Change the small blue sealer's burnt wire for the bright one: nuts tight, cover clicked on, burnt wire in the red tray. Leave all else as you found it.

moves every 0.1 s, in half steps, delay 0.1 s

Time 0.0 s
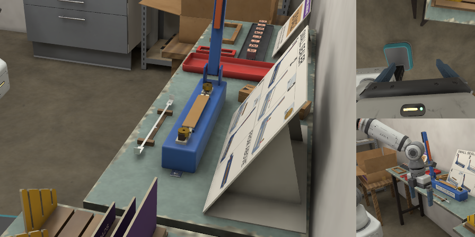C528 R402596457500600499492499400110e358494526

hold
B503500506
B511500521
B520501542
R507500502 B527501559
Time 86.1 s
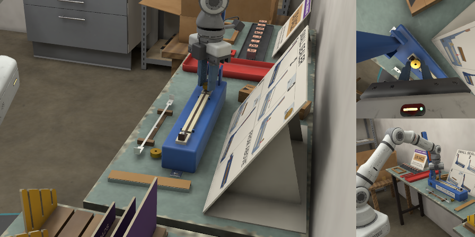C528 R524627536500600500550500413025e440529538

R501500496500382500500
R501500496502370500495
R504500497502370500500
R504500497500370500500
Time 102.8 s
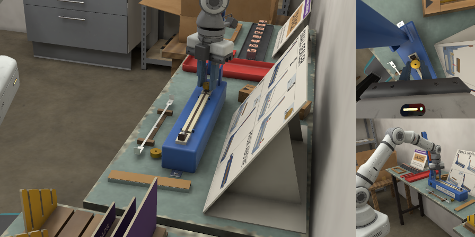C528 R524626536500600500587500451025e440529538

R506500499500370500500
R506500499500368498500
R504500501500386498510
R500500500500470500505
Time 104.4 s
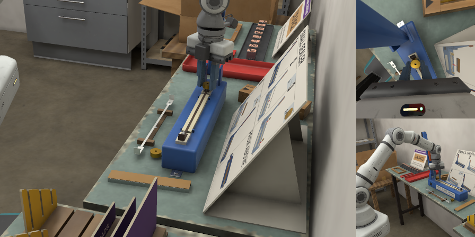C528 R524626536500600500587500451025e440529538

R504498499502370498500
R506498501500370498500
R504498501500386498510
R502500500500468500505
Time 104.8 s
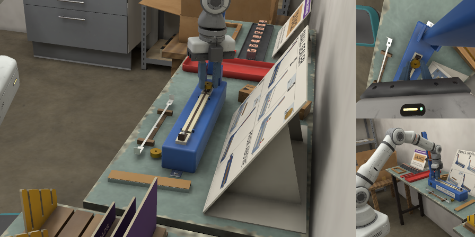C528 R525626536500600500593500537025e440529538

R498500498500560500500
R494500499500618500500
R494500501500630500500
R494500501500630502500
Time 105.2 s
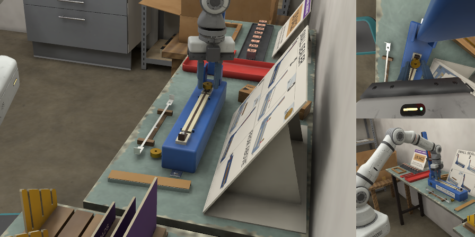C528 R525626536500600500600500498030e440529538

R494500501500630502500
R494498503498630500500
R497498505498614500490
R498498502500532500500
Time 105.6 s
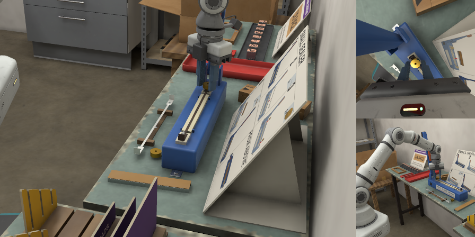C528 R524626536500600500555500417030e439528538

R502500498502440500500
R503500495500382500500
R504500497500370500500
R504500499500370500500
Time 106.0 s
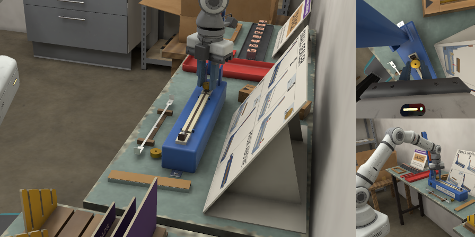C528 R524626536500600500587500451025e440529538

R504500499502370500500
R506500499502370500500
R506500501500378500500
R504500501500418498500
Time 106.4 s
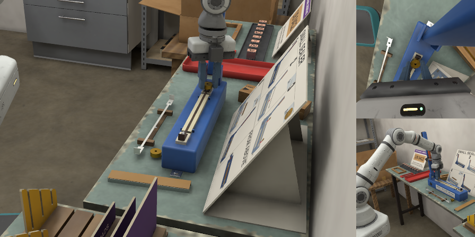C528 R525626536500600500593500537025e440530538

hold
hold
R500500500500500500500
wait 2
R498500498500550500510
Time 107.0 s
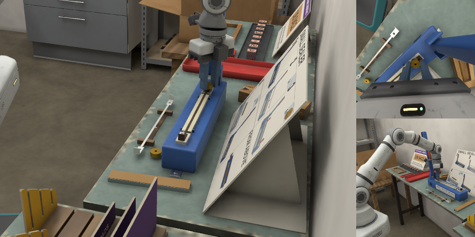C528 R525626536500600500581500559025e441530538

R496500499500600500505
R494500499500628500500
R494500499500630500500
R494498501500630502500
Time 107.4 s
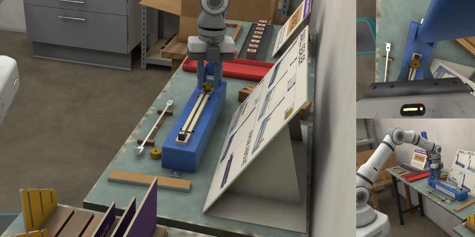C528 R525627536500600500600500499030e440529538

R494498501500630502500
R496498503498630502500
R497500505498614500490
R498500502500532500500
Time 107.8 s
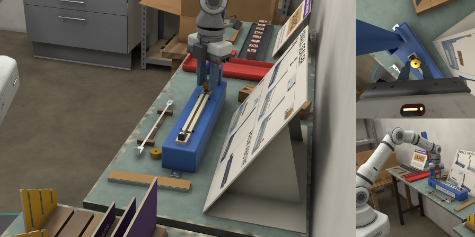C528 R524626536500600500562500421030e440529538

R502500498500440500500
R504498497502382500500
R504498497500370500500
R504498497502370500500
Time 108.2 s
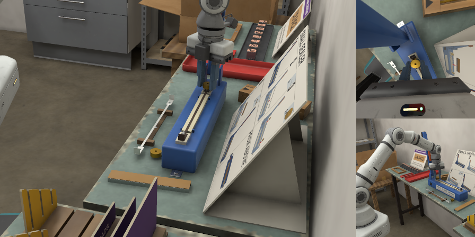C528 R524626536500600500587500451025e440529538

R506500499500370500500
R506500501502368500500
R504500501500384498510
R500498500500468498505
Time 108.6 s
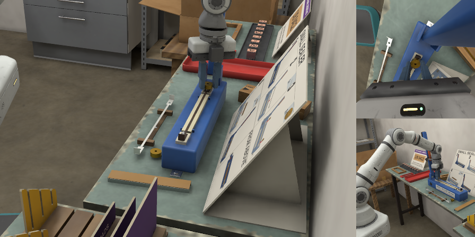C528 R525626536500600500589500545025e441530538

R496498501500562500500
R496500499500618500500
R496500499500630500500
R494500501498630500500
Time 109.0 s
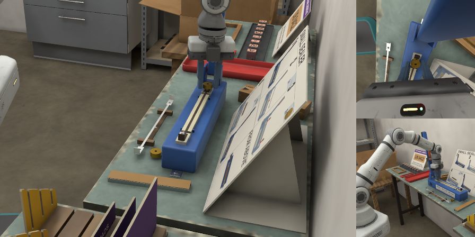C528 R525626536500600500599500488030e440529538

R494498503500632500500
R494500503500632500500
R496498503500614500490
R498500500500530502500
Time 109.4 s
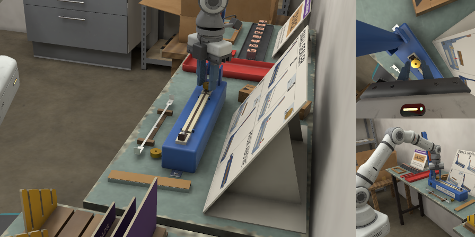C528 R524626536500600500561500421030e439528538

R502500500500438500500
R504500497500382500500
R504500497500370500500
R506500499502370500500
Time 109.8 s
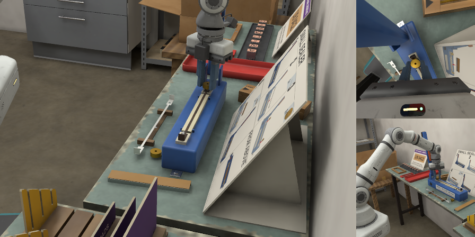C528 R524626536500600500587500451025e440529538

R506500499502370500500
R504500501502370500500
R504500501500386500510
R500500502500468500505
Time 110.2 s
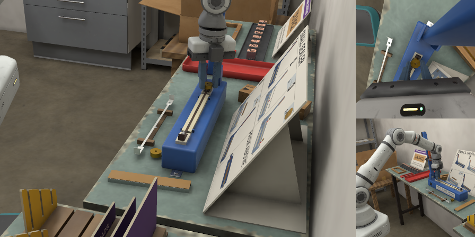C528 R525626536500600500593500537025e440530538

R498500500500560500500
R494500499500618500500
R493498497498630500500
R494498501498632500500
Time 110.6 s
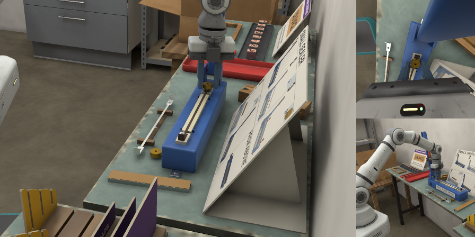C528 R524626536500600500600500499030e440530538

R496498503498630500500
R496500503500630500500
R496500503500614500490
R498500500500532500500
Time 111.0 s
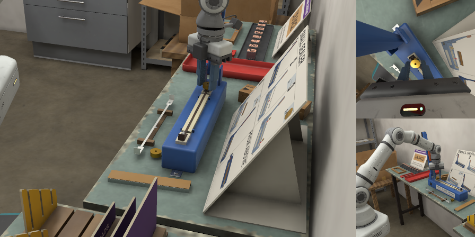C528 R524626536500600500555500416030e440529538

R500498498500438500500
R504498497500382500500
R504498497500370500500
R506500499500370500500
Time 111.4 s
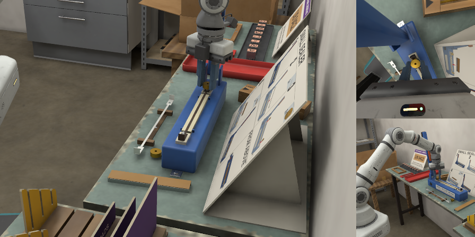C528 R524626536500600500587500451024e440529538

R506500499502370500500
R506500501502370500500
R504498501502378500500
R502500502500420498500
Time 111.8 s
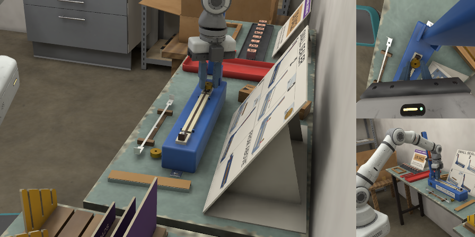C528 R525626536500600500593500537024e441530538

R500500502500466498500
hold
hold
R498498498500546500510
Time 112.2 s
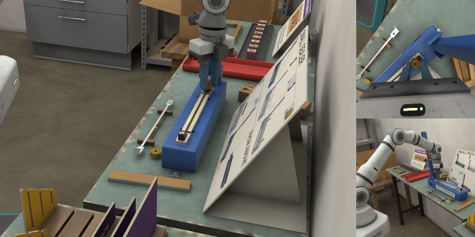C528 R525626536500600500581500559024e440530538

R496498499500594500505
R496498499500622500500
R494500499500624502500
R494500501500624502500
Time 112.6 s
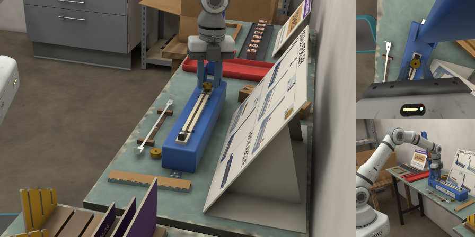C528 R525626536500600500600500502029e440529538

R494500501500624500500
R496498503498622500500
R496500503498608500490
R498500502500530500500
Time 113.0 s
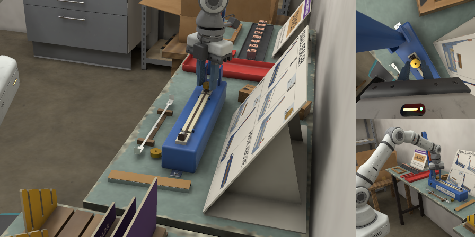C528 R524626536500600500568500427026e440529538

R502500500502442500500
R504500497502388500500
R504500497500376500500
R504500497500376500500
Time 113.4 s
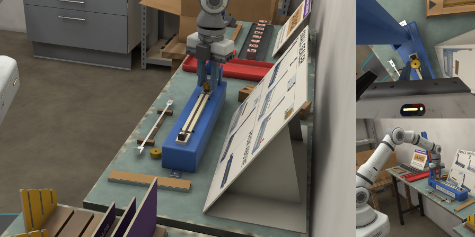C528 R524626536500600500590500456025e440529538

R504500499500374500500
R504500501502376500500
R504500501502390500510
R502500500500470500504
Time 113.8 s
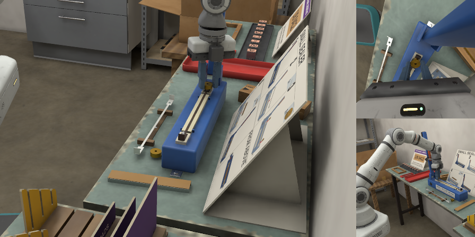C528 R525626536500600500593500538025e440530538

R498500500498558500500
R494500499498610500500
R494498499500622500500
R494498501500624500500
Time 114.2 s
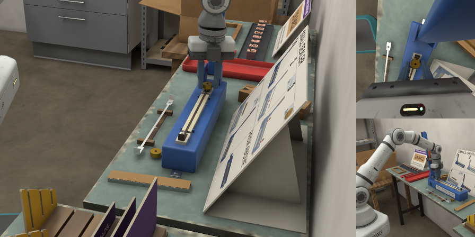C528 R525626536500600500600500502029e440530538

R496498503500624500500
R496500503498624500500
R496500503498608500490
R498500500500530500500
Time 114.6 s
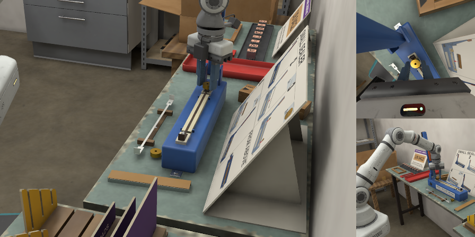C528 R524626536500600500568500426029e440529538

R500498498502442500500
R504498497502388500500
R504498497500376500500
R504500499500376500500
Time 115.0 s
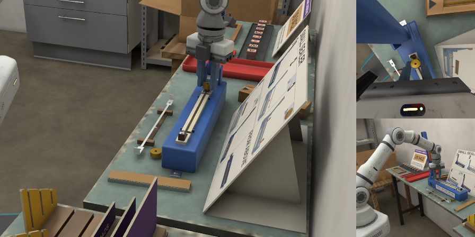C528 R524626536500600500590500456025e440529538

R504500499500376500500
R504500501502376500500
R504500501502390500510
R502500500500468500504
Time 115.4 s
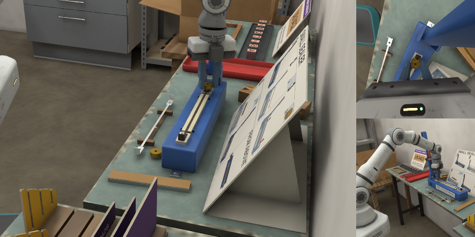C528 R525626536500600500593500538025e440530538

R498500498500556500500
R496500499498610500500
R494498499498624500500
R494498501498624500500
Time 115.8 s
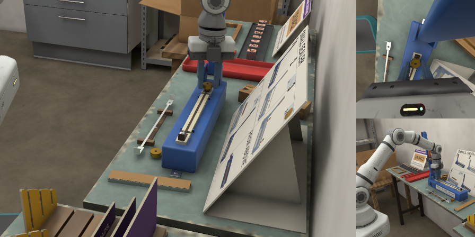C528 R525626535500600500600500502029e440530538

R494498503500624500500
R496500503500622500500
R496500503500608500482
R498500500500530500500
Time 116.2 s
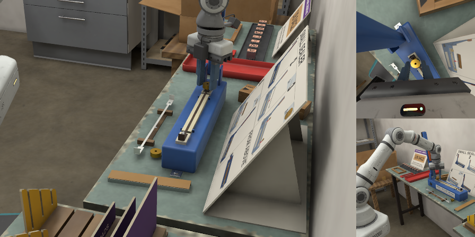C528 R524626536500600500568500427029e440529538

R500498498500442500500
R504496497500388500500
R504496499500376500500
R504496499502376500500
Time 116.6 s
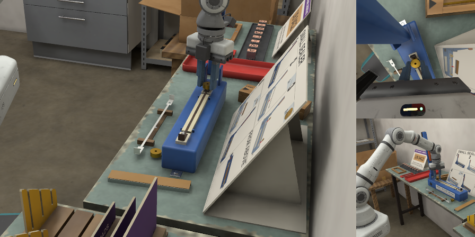C528 R524626536500600500594500465025e440529538

R504496499502374500500
R504496501502376498500
R504496501500382498500
R502496502500422498500
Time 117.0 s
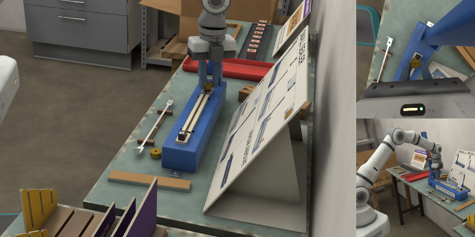C528 R525626536500600500593500538025e440529538

R502496500500464500500
hold
hold
R498498500500548500510
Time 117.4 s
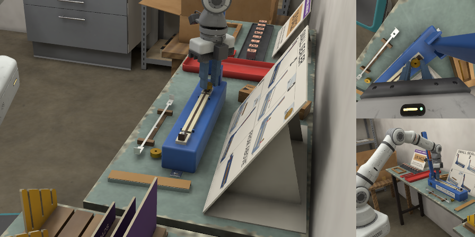C528 R525626536500600500581500559024e440530538

R496500499500598500505
R494502499500628500500
R494502499498630500500
R494500501498630500500
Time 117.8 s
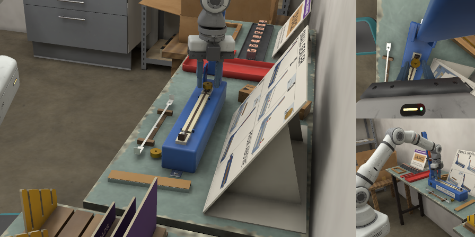C528 R525626536500600500600500498029e440529538

R494500503500630500500
R494500503500630500500
R496502503500614502490
R500502500500532502500
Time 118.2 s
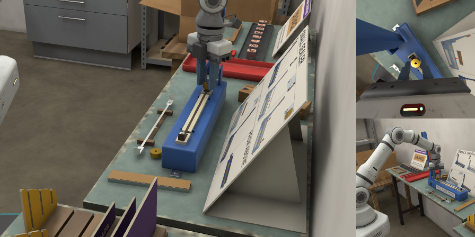C528 R524626536500600500562500421026e439528538

R502502498500440500500
R504502497500382500500
R504500497500370500500
R504500499502368500500
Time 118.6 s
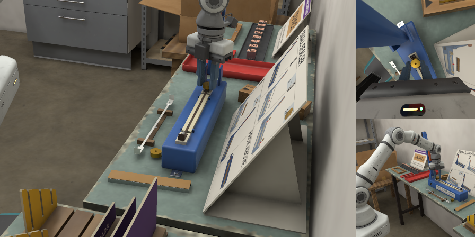C528 R524626536500600500587500451025e440529538

R504500499502368500500
R504500501502368500500
R504500501500384500510
R502500500500468500504
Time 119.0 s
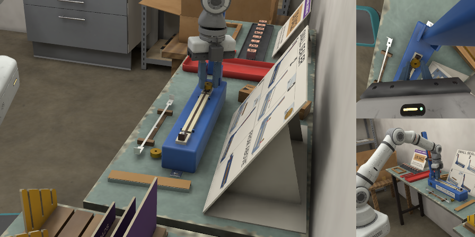C528 R525626536500600500590500544026e441530538

R498500498500560500500
R494500499500618500500
R494498501498630500500
R496498501498630500500
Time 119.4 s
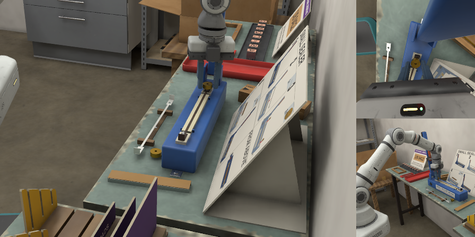C528 R524626536500600500600500498029e440529538

R496498503500630500500
R494498503500630500500
R494498503500614500490
R498500500500530500500
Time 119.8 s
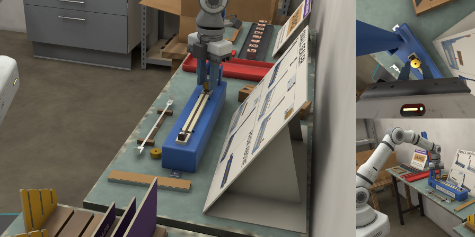C528 R524626536500600500562500421029e439528538

R502500498500438500500
R504500497500382500500
R504500497500370500500
R504500497500370500500
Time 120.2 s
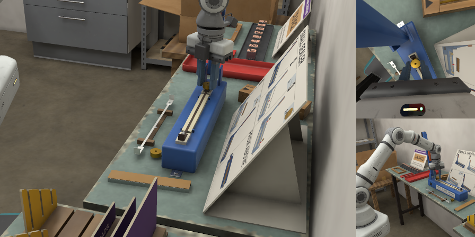C528 R524626536500600500587500451025e440529538

R504500499500370500500
R504500501500368500500
R505500503502384500510
R502500500502466500504
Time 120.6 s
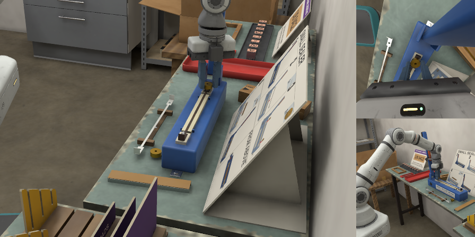C528 R525626536500600500590500544026e440530538

R498500498500560500500
R494500499498616500500
R494498501498630500500
R494498501500630500500
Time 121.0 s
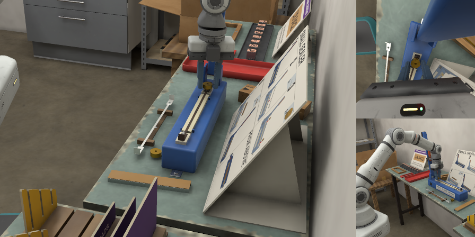C528 R524626536500600500599500487029e440529538

R494498501500630500500
R494498503500630500500
R497500505500614502482
R500500502500532502500
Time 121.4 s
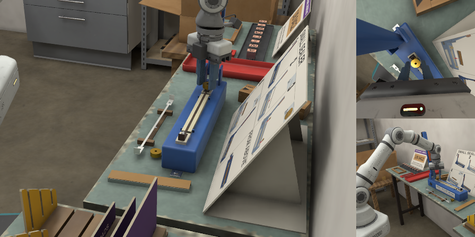C528 R524626536500600500562500421029e439528538

R502498498500440500500
R502498498500382500500
R504496497500370500500
R504496499502368500500
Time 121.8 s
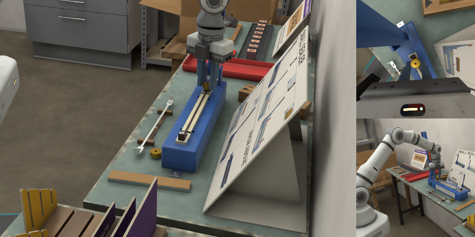C528 R524626536500600500587500450025e440529538

R506496499502368498500
R504496499502366498500
R504496501500376498500
R502496502500416500500
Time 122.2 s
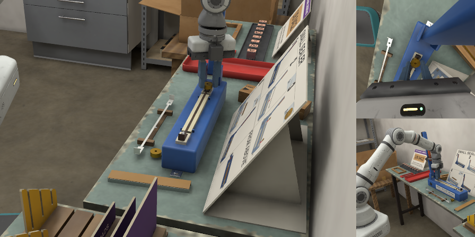C528 R525626536500600500593500536025e440529538

hold
hold
R500498500
hold
R500498500500526500510
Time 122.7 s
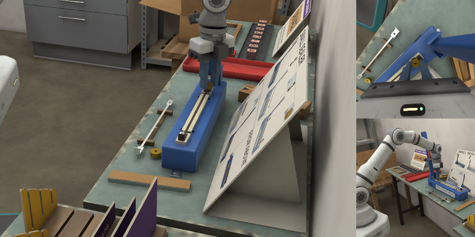C528 R525626536500600500581500559024e440530538

R498498498500572500506
R496500499500612500500
R494502499500628500500
R494502501498630500500
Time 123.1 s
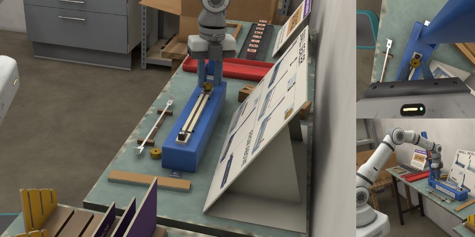C528 R525626536500600500600500499030e440529538

R494500501498630500500
R494500503500632500500
R494500503500632500500
R496500503500578502490
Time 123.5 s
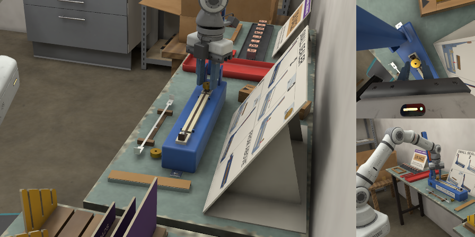C528 R524626536501600500570500428030e439528538

R500500500500482502500
R504502497500404500500
R504500497502372500500
R504500499502368500500
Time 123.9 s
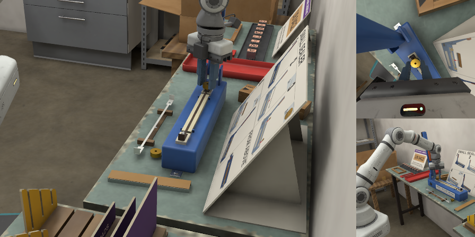C528 R524626536500600500587500451025e440529538

R504500499502368500500
R504500501500368498500
R504500501500368498500
R504500499500422500510
